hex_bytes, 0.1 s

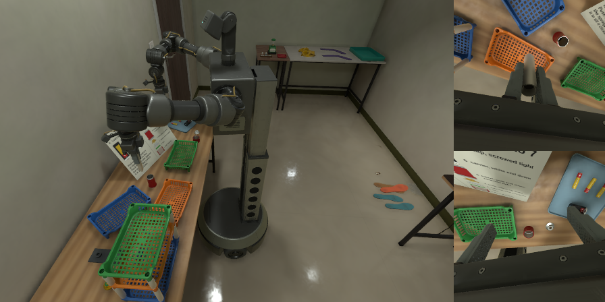R -395 673 1246, 0 100 0, -8 0 100, 110. L -380 643 698, 1 100 0, -9 0 100, 18. Base. Camera 943, 1 65 76, 100 -1 0

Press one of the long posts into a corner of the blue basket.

80080080080080080000083B7C08348007FC80EFFF800800800
